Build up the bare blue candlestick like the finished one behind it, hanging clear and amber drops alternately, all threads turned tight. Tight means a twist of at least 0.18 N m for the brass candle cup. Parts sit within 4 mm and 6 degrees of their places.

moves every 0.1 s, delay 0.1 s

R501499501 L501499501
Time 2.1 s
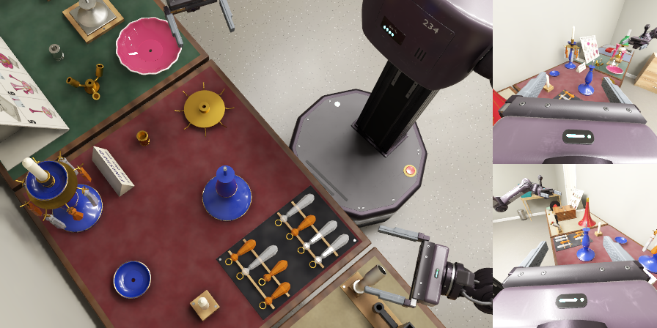C572 R479771413535517408407498464110e522767518 L562769291405513529529497596110e677780326

R501498501 L501498501
R501493501e499493500 L501493501e499493499
R501487500e499486500 L501487500e499486499
R502482500e499481500 L502482500e499481499
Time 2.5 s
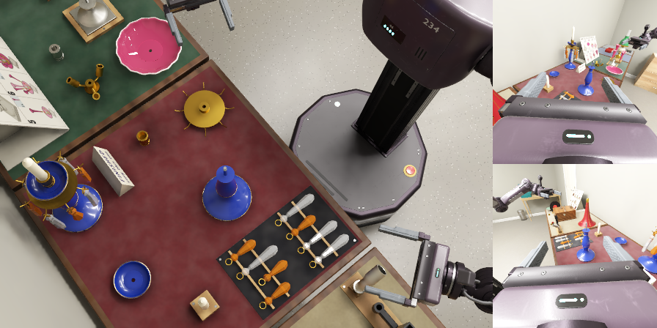C572 R479769413535517408407498464110e522766518 L562767291405513529529497596110e677779326

R502478501e499479499 L502478501e499479499
R501472501e498478499 L501473501e499477498
R501475501e498478499 L501475501e499478498
R501477501e499478500 L501477501e500478499
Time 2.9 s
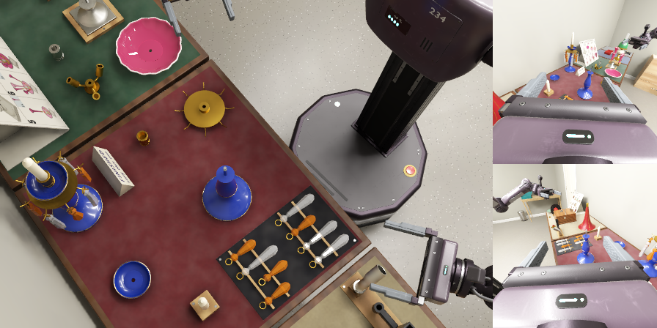C572 R479759413535517408407498464110e522757517 L562757291405513529529497596110e677770326

R501480501e499479500 L501480501e500479499
R501480500e499480500 L501480501e499480499
R501481500e499480500 L501481501e499481500
R501480501e499480500 L501481501e499480500
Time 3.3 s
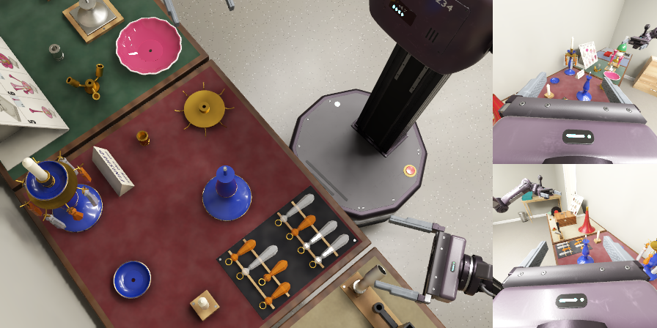C572 R479750413535517408407498464110e522748518 L562748291405513529529497596110e677761326

R501480501e499479500 L501480501e499479499
R501480501e499479500 L502479501e499479499
R502479501e499479500 L502479500e499479499
R502479501e499479500 L501479501e499479499
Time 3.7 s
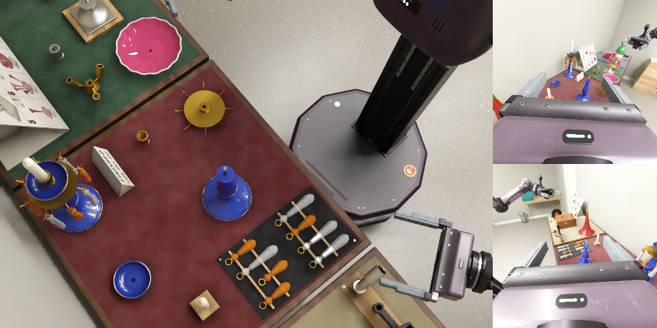C572 R479741413535517408407498464110e522739517 L562739291405513529529497596110e677752326

R501479501e499479499 L501479501e499479499
R501479501e499478499 L501479501e499479499
R501481500e499478500 L501481501e500479500
R501485500e499479500 L501485501e500480500
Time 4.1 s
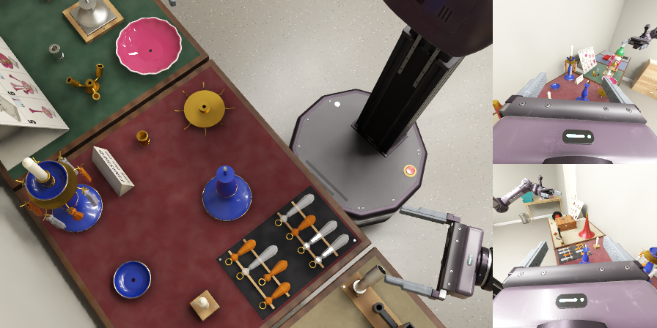C572 R479732413535517408407498464110e522730517 L562730291405513529529497596110e677743326

R501490501e499485500 L502491501e500487500
hold
L501499500
hold
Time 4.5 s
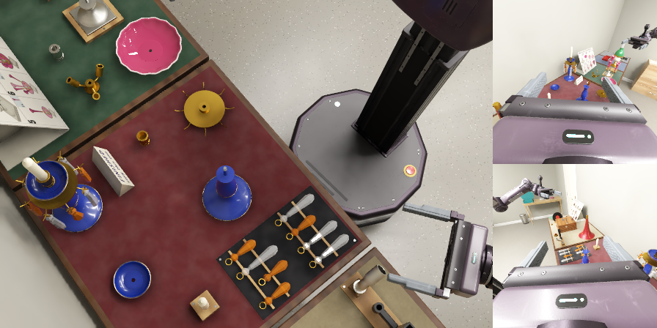C572 R479729413535517408407498464110e522724518 L562727291405513529529497596110e677737326

hold
hold
R502499501 B501499501
B506496506
L501499501 B515491514
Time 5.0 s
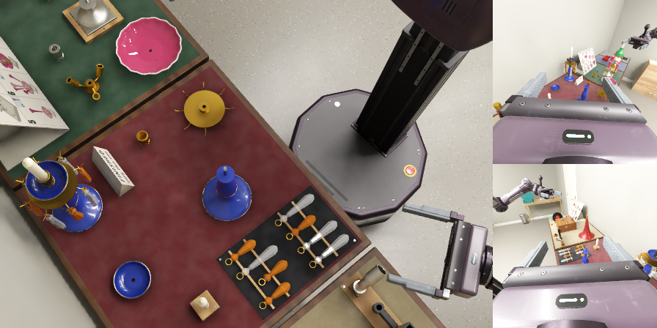C572 R479729413535517408407498464110e522724518 L562727290405513529528497596110e677737326

B526485523
B535479530
B541475537
B546472542
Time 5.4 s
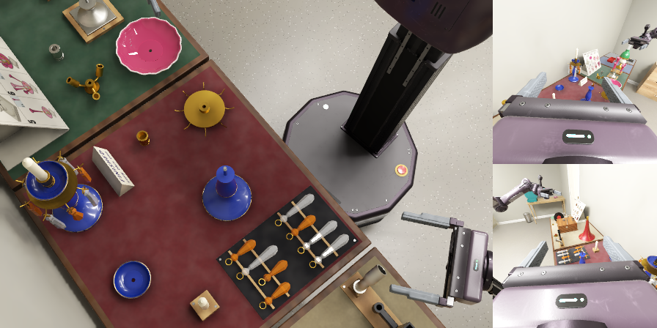C572 R470728402541517410409498458110e505724509 L561727285403513522522497597110e672737328

B549471544
B551470545
B551471546
B548472544
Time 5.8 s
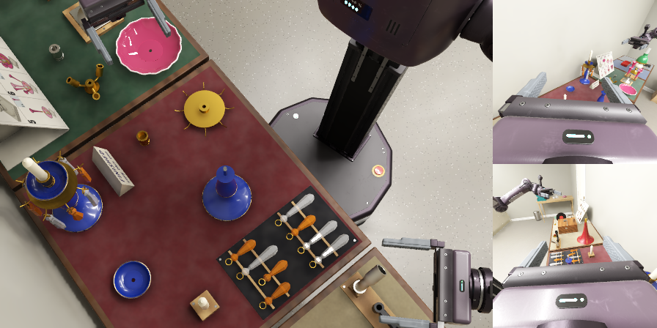C572 R449729377553517417416498446110e471724488 L554727273401513509509497600110e660737331

B544475539
B537478533
B529482527
B521487520
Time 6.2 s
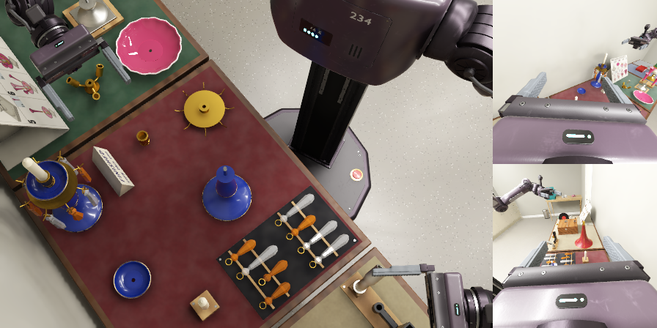C572 R434729351562517424423498436110e443724465 L551727261401514497497497600110e650737332

B512493511
hold
hold
hold
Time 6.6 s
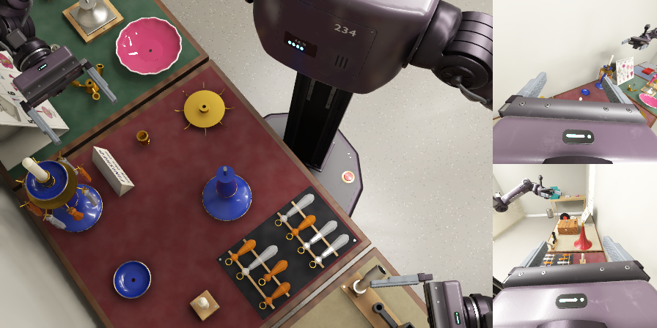C572 R431729343565517426426498433110e435725457 L551727258401513493493497600110e647738333

hold
hold
hold
hold
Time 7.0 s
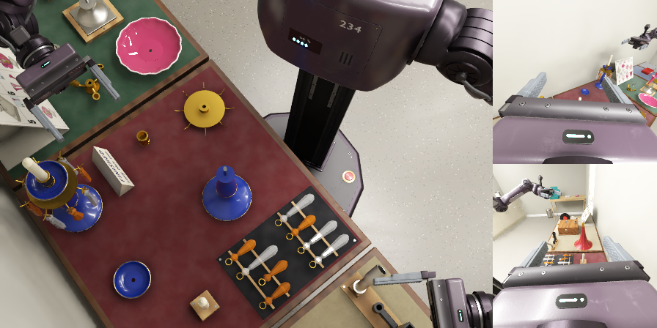C572 R432729344565517426425498433110e435724457 L552727259401513493493497600110e647737332

hold
hold
hold
R505518498503501504460 L492513507501498496460
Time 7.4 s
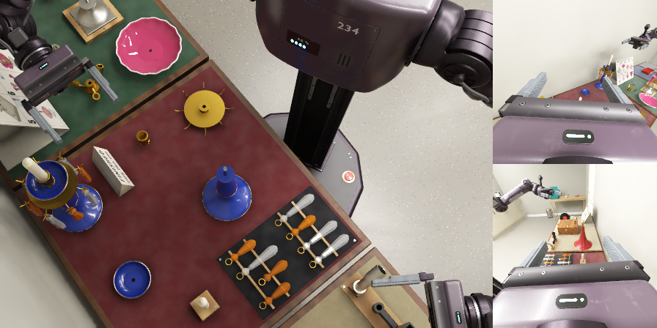C572 R431729344565517426425498433110e435724457 L552727258401513493493497600110e647737332

R508537495506501507460 L482528512503496492460
R511548494508501509460 L477537516504495490460
R512553495509502511500 L475541518504494489460
R513555497510502512460 L475543520504494488460
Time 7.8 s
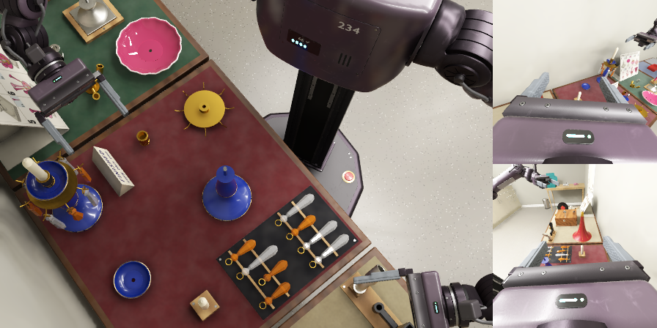C572 R434743341563529427425497434107e434723457 L545738262403523489488494599093e647740335

R514555499510502512460 L475542520504494488460
R514550502509501511472 L475542519504494488472e491511500
R512543504508500510500 L476542519504494488500e488513498
R509534504506500508500 L476542519504494488500e486513496
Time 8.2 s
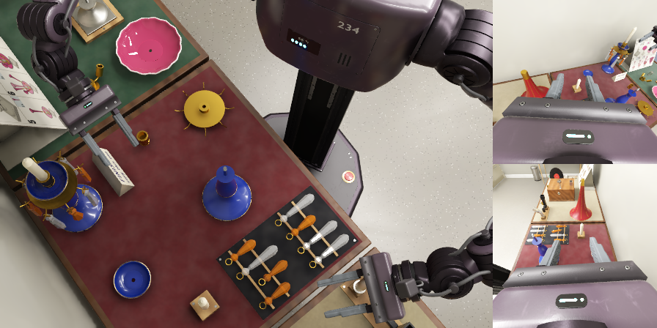C572 R440766340554549432424493435051e434721457 L533757271411541483477491597037e644744337

R508527505505500506500 L476542519505493488500e483514495
R510532509506500507500 L476541519504493488500e479517495
R514541514508499510500 L476541519504494488500e475519495
R516544517509498511500 L476542520504494488500e472519496
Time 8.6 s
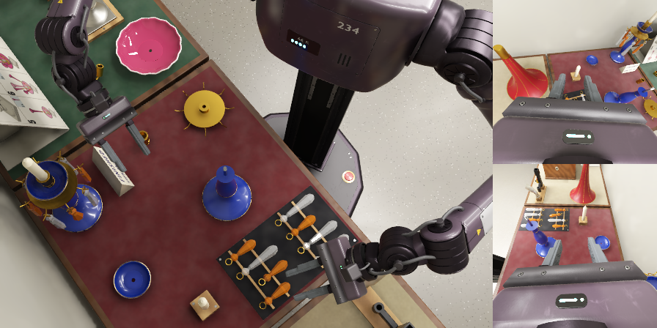C572 R444782343548561437426490434050e432720457 L522776279422558478466490594036e637751336

R515542519509498511500 L477542520504494488500e469519498
R513532517508498509500 L477542519505494488500e467519499
R510523515506499507500 L477541519504494488500e465518500
R510525518506498507500 L477541519504494488500e464517501
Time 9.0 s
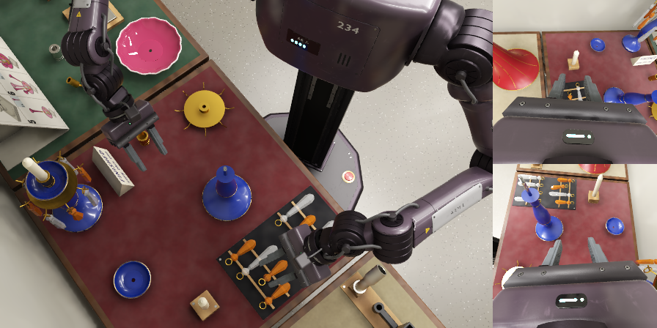C572 R450799350540575447430488430050e430717455 L511795287436573476456491589036e624759335

R514530525508497509500 L477541520504494488500e464515501
R516532530510496511500 L477541520504494488500e463512501
R517532533510496511500 L478541520504493488500
R514525529508497509500 L478541519504494488500
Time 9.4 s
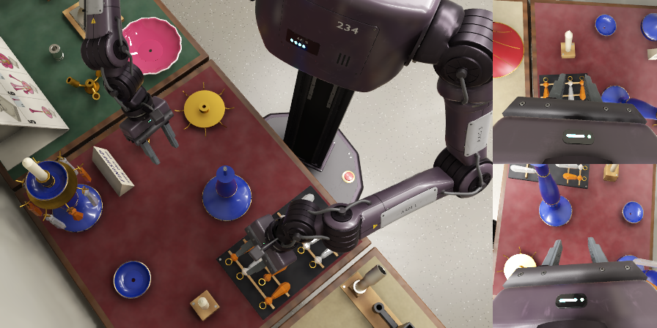C572 R455813360531586459434488426050e429716454 L500813296453585476447495585036e609766335

R510517524506497507500 L480540518504494489500
R510515526507497507500 L487537513503495491500
R513516532509496508500 L495532507502497494500
R516514542511494510500e496494497 L499518502501498497500
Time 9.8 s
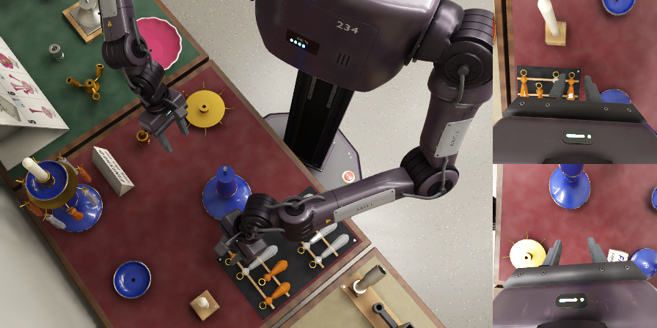C572 R460822372522593470439489421050e430717455 L491831303470593478439500579036e593767334

R517511550513493511500e493490493
R516506553513493511500e492487493 L502499501
R514504552513493511500e495493496
R511512540510495508500
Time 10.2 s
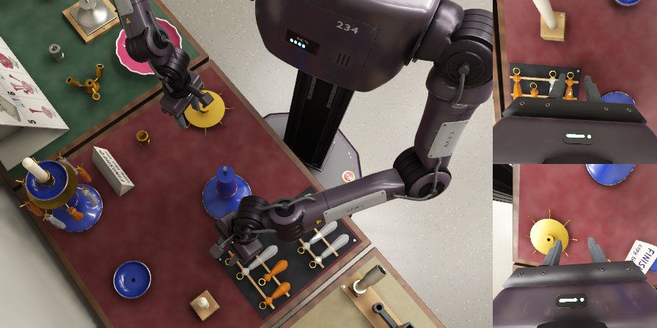C572 R466828392508599489449495414050e427713452 L490836303474594478438501578036e590767334

R507520524506497505500 L500499500
R505515513503498502500
hold
hold
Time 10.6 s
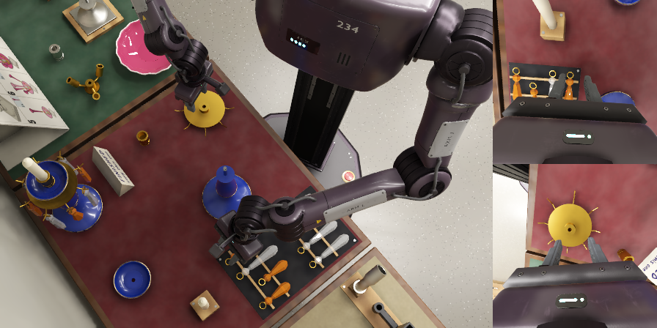C572 R470834405500600500454500411050e431718456 L490836303473594478438501578036e590767334

hold
hold
L502499501
R502499501
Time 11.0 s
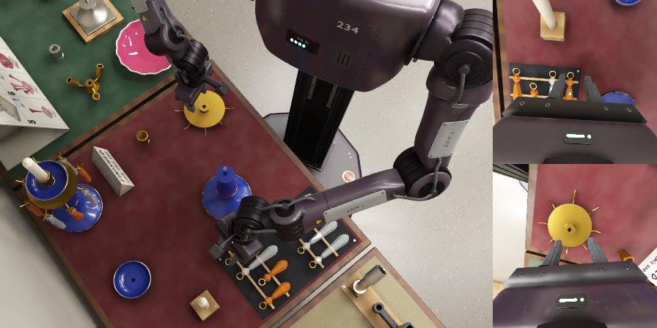C572 R469834404500600500454500411050e431718456 L490836303473594478438500578036e590767334

L502499501
hold
hold
R508506502e496505492 L508506501
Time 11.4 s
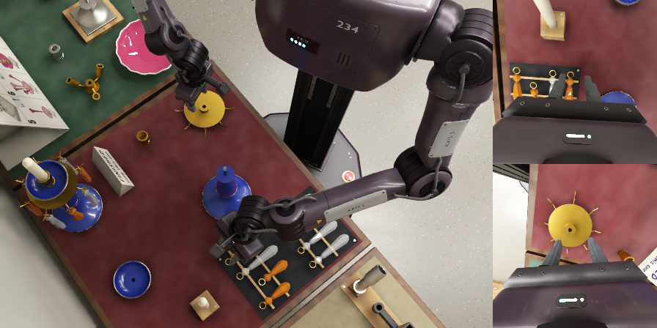C572 R470834405500600500454500411050e431718456 L491836303473594478438501578036e590767334

R514514504e493510484 L515513502501500500500
R511519504e492512480 L514516501
R505524503e495515481 L507516500
R502524502e497515484 L502518501
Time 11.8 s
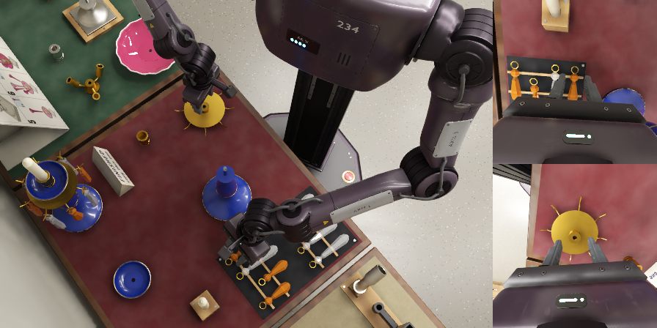C572 R474841406500600500454500411050e429721450 L495842304474594479438500578036e594767334

R502519501e498512488 L500519501
R501511501e499507493 L501514501
L501505500
hold
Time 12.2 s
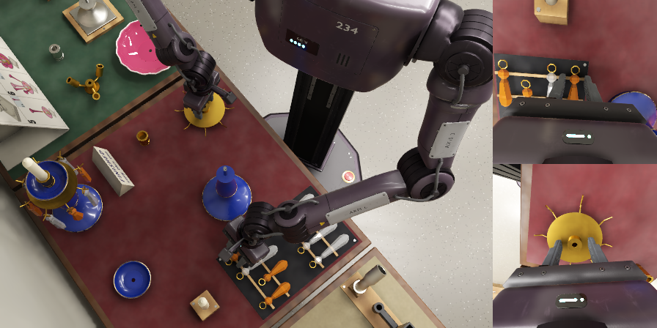C572 R473848406500600500454500411050e428726445 L495849304474594479438500578036e592767334

R502499501500500500460 L502499501500500501464
R502499500500500500460
R501499500500500500460
R501500500500500500460
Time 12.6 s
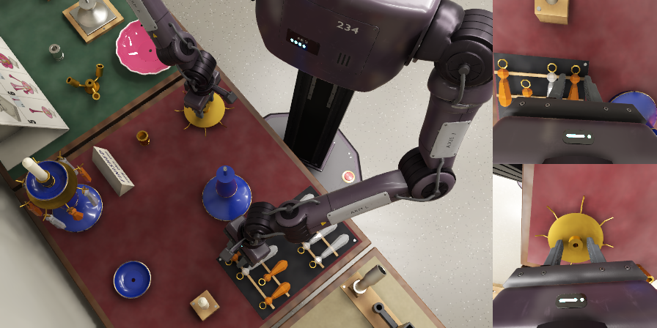C572 R474848406500600500454500411039e428726445 L495849304473594479438499578031e592767334

R501500501500500501468
R501500501
hold
hold
R501482500 L502482500499501501500
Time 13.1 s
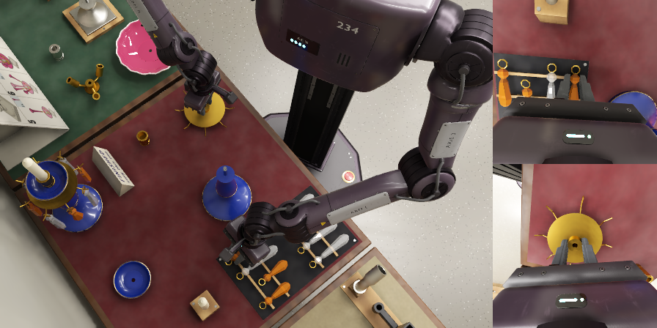C572 R474848406500600500454500411026e428727445 L495849304473594479438499578018e592767334

R499464498500499500500 L505466500499501503500e516500503
R494454492500494500500 L513463500498503508500e532497503
R488452485500490500500 L520469501496506514500e547492500
R483453480500487500500 L523477501495507517500
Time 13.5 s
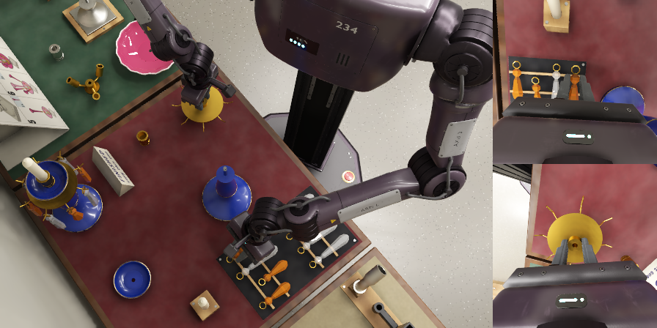C572 R472835404500600500458500409026e424717445 L497838304467592478440498580018e600767334

R480455477500485500500 L524483501494507517500
R479457475501484500500 L523485502494507517500
R478457475501483501500 L522485504495507517500
R479457475500483501500 L522485507495508517500
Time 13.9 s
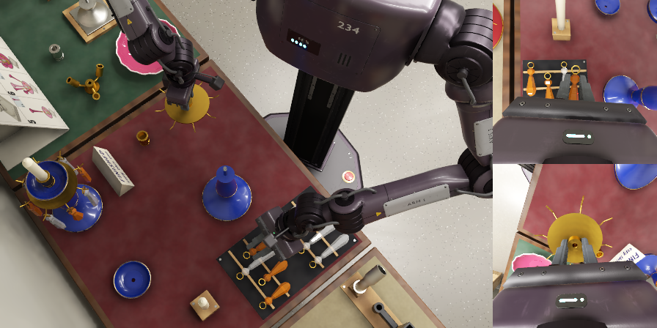C572 R464815394500600500478500402026e421705443 L507829304443578475450491586018e623759334

R482458474500484500500 L521485508494507517500
R486458470500484500500 L520486509495506516500
R489461470500484501500 L517487509496506513500
R493474478500489501500 L511491506497504509500
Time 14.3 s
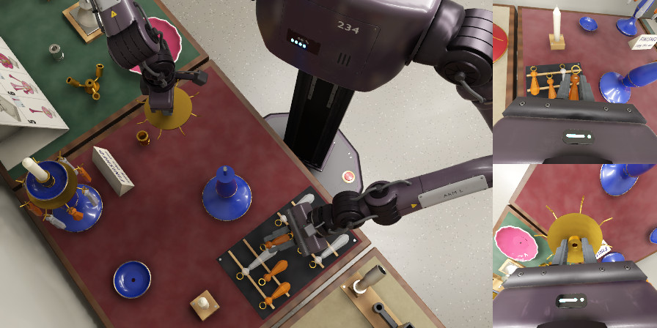C572 R455796382500600500504500400026e420702441 L516823307423560477462486592018e638750337

R497487488500494500500e497506489 L505496503498502505500
R500493493500496500500e496497489 L503498503499501503500
R500493494500497500500e496495490 L503497503499501502500
R500492494500497500500e496495491 L504497503499501502500
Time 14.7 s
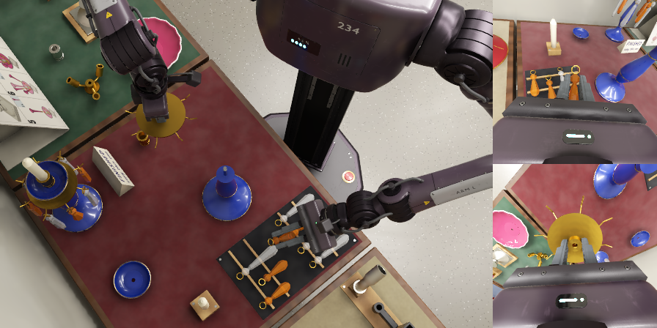C572 R453788374500600500516500401026e419706437 L519820309417551479468486594018e642747338

R500492493500497500500e496494490 L504498502499501502500
R501491490499497500500e496493487 L505496504499501504500
R502490488500496500500e495490484 L508494506498502507500e503498501
R502489488500495501500e495490482 L510492509498504508500e507494504
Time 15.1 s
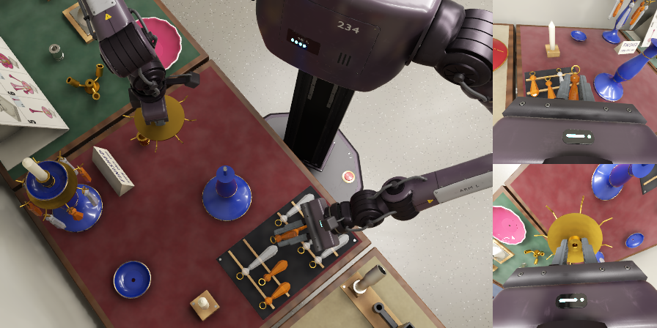C572 R453786371500600500521500402026e417703432 L520819310415548480470486594018e643746338

R505488484500493501500e495490476 L511490510497504509500e504495503
R513485472500488500500e494488458 L514487515496505513500e508492505
R522485460499484500500e497483442 L516484519495507516500
R531491457499483500500e503477433 L516484520494507517500
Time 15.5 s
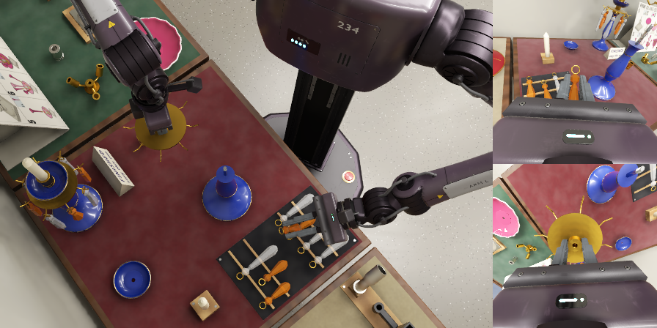C572 R456781363500600500533500405026e415698420 L525815315407533483478487597018e647742340

R537499460500483500500e511473430 L515484522495507517500
R540503463500483500500e519473431 L515484524495507517500
R537505465499485500500e526472438 L512484525494507517500
R524507467499490500500e523482454 L507485525495507517500
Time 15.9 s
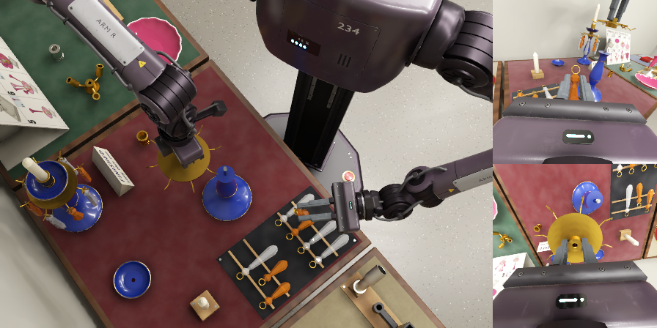C572 R470780344500600501556501417026e419687390 L532808324401508492492491599018e649741343

R511506472499494500500e517494470 L500486520495507516500
R503503485 L486489513495506513500
L478493506497505510500
L485497503
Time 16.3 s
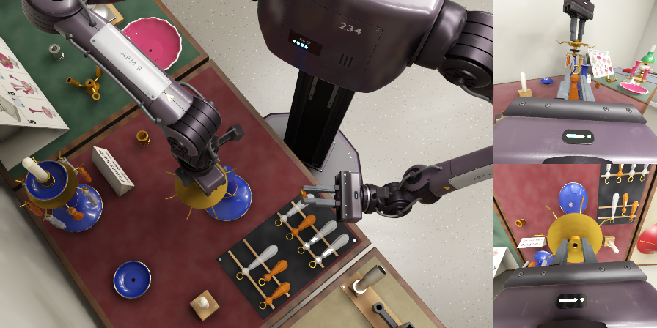C572 R478782332499600500564501424026e427682376 L532802332401484502503498600018e646745344

R500499502 L495499502
hold
L502500501499500500500
hold
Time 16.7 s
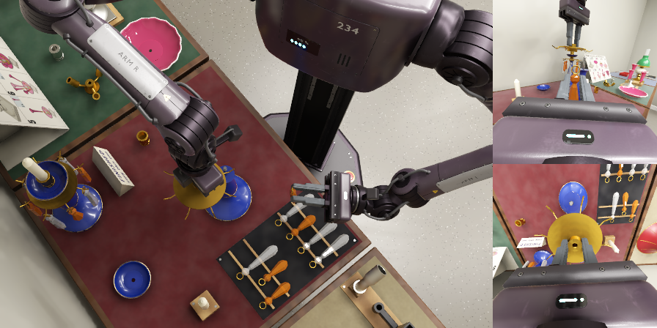C572 R477782332499600500564500423026e427682376 L527801333402480505505499600018e643748344

hold
L499499501
hold
R499499503 L499499501
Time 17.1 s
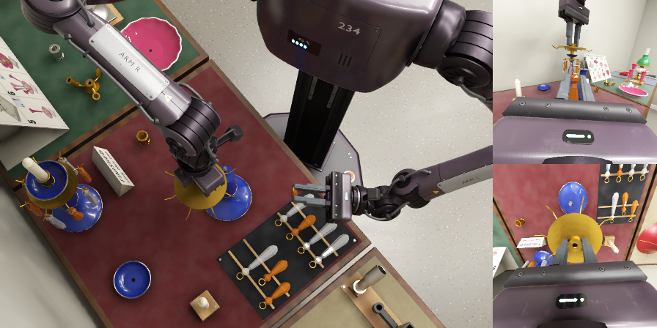C572 R477782332499600500564500423026e427682376 L528802332402480505505500600018e643748343

R499499503 L499500501
R499499502 L499500502
hold
hold
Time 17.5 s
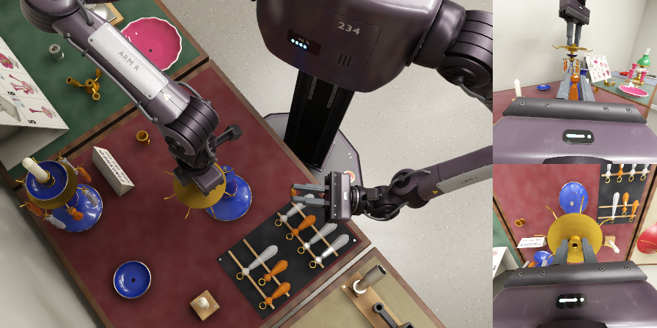C572 R477783333499600500564500424026e426683376 L527802333402480505505500600018e643749343

hold
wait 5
R510500510
R520501518
R525501522
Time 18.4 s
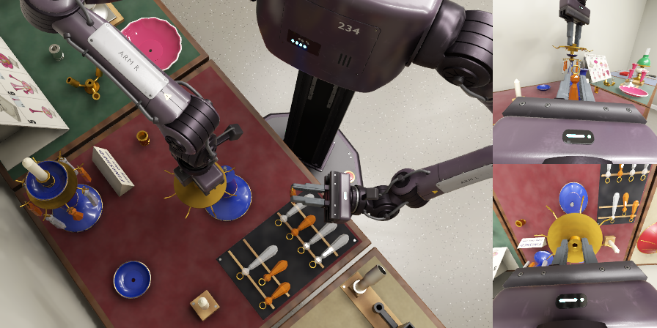C572 R478783334499600500564500423026e427683376 L527802333402480505505500600018e643749343

R525501522
R520503518
R513506512
R505504506
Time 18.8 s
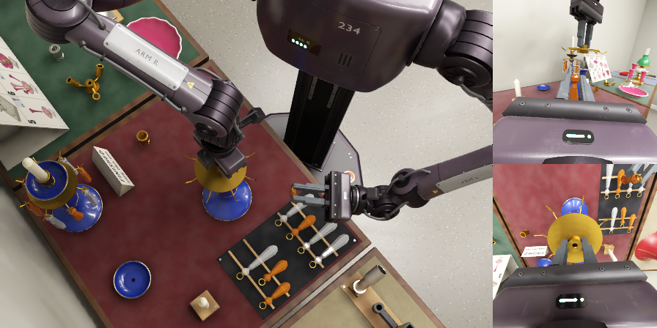C572 R488784343499600499564500423026e429684372 L527802333402480505505500600018e643749343

hold
hold
hold
R501501502
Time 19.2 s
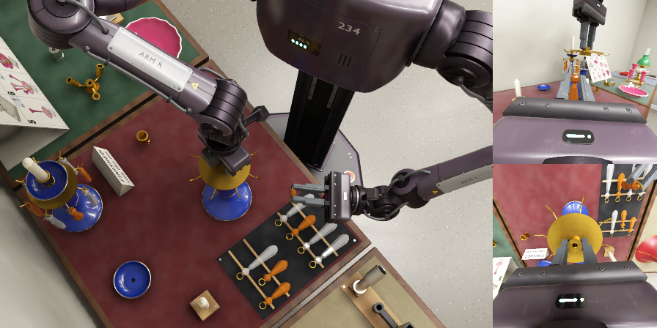C572 R490785344499600500564500423026e429685371 L527802333402480505505500600018e643749343

R501504501
R500505501
R500504501
R500502501
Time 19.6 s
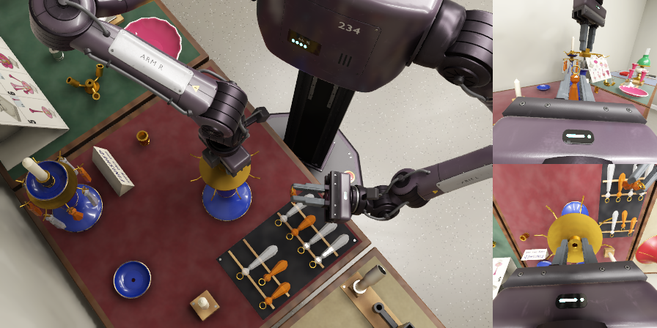C572 R490787344499600500564500424026e430686370 L527802333402480505505500600018e643749343

hold
hold
hold
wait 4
R500506501 L490499503500501500500
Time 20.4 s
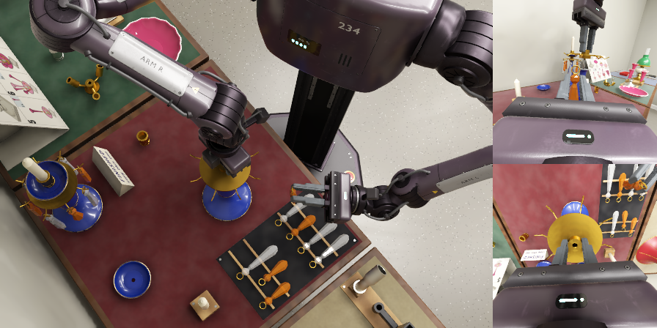C572 R490788344499600500564500423026e430687370 L527802333402480505505500600018e643749343

R500513501 L481499505500502500500
R500517501 L476499506500502500500
R500516501 L476500506500502500500
R500513502 L477499506500502500500
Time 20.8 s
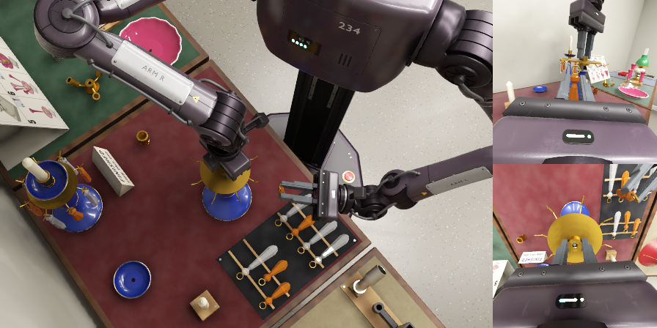C572 R490794344499600500564500423026e430690369 L519802334402480507508500600018e639752342

R500509502 L481499506500502499500
R501505502 L489500504
R501501501
hold
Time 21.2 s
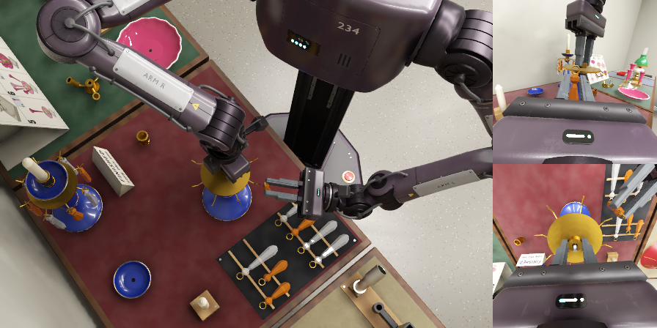C572 R490798344499600500564500423026e431693368 L512802336402480509510499600018e635755341

hold
hold
hold
L501499501
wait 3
L494503502500501503500
L489506504500501505500
